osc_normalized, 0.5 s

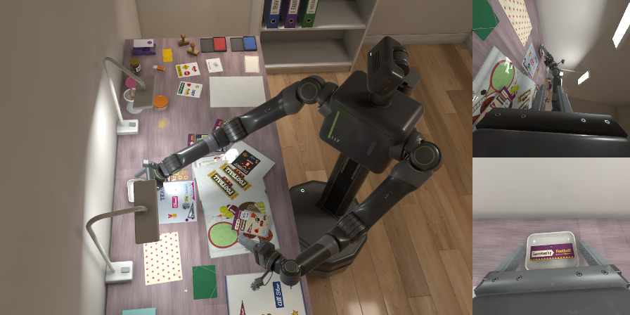R 682 -631 37, 58 -46 -67, -62 -78 0, 110. L 645 -113 208, -1 -98 -20, 3 -20 98, 20. Camera 1161 189 1596, -46 -32 -83, -63 77 5

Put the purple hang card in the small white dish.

[-0.034, 0.027, 0.119, 0.000, 0.000, 0.000, -1.00, 0.001, -0.004, -0.003, 0.000, 0.000, 0.000, -0.09]
